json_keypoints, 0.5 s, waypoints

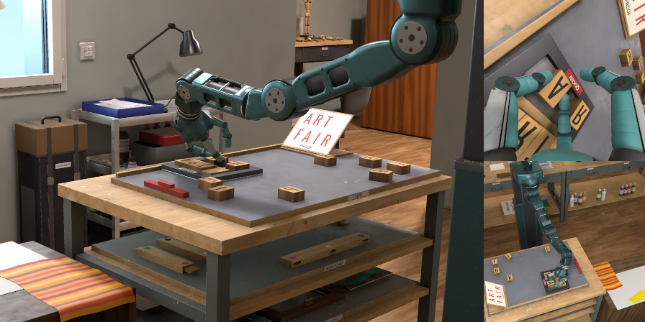R 695 -72 916, -7 -68 -73, -90 -27 34, 44, tips 0 -28 152, 30 17 153, -24 14 153. Base. Camera -729 1382 1347, 66 -72 -22, -73 -68 3
{"arm": {"points": [703.7, 10.1, 1003.2, 724.0, -63.4, 905.2, 667.0, -80.8, 927.1], "thumb": [0.0, -28.1, 151.9], "index": [30.1, 17.4, 152.9], "middle": [-23.7, 13.7, 152.6]}, "base": [0.0, 0.0, 0.000]}

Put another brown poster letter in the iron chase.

{"arm": {"points": [703.6, 10.2, 1000.3, 729.2, -61.6, 900.3, 661.9, -82.3, 926.1], "thumb": [0.0, -36.2, 151.8], "index": [30.0, 17.7, 152.9], "middle": [-34.4, 19.5, 152.4]}, "base": [-0.1, 0.0, 0.000]}
